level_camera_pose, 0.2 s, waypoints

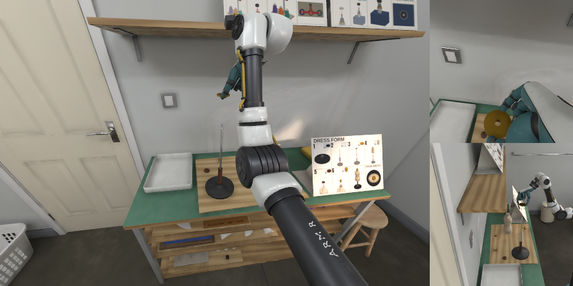R 36 112 542, -49 87 6, 10 -1 100, 26, tips 15 18 124, 15 75 125, 6 44 63, -10 43 56, -22 42 51. Base. Camera 612, 1 51 86, 100 -1 0
R509528386451587506510499600026t500500500i500500500m500500500r500500500l500500500 B500500500

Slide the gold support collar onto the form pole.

R509531386450587506510499600012t501511498i501489498
